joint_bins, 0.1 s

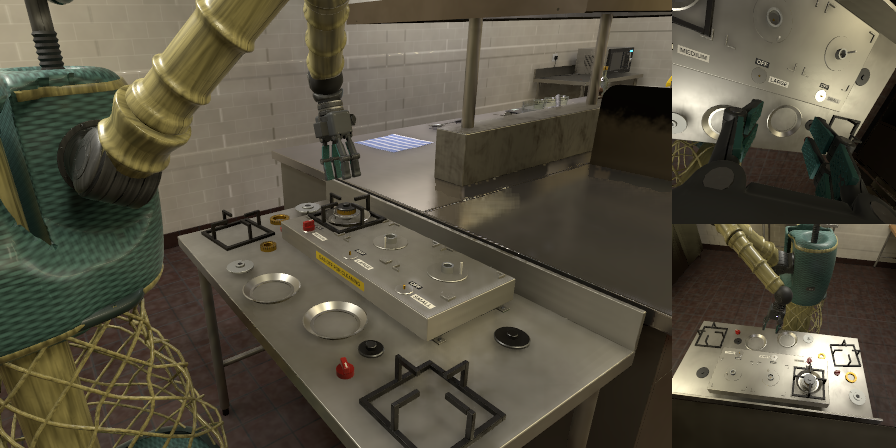R joints 152 37 28 126 -64 -70 62, 574 -275 1150, -3 -26 -97, -11 -96 26, 63. Torso joints 708. Base. Camera -173 -1105 1475, 61 70 -38, 75 -66 -3

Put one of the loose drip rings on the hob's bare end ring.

122 121 123 134 120 132 144 116 130 128 128 128
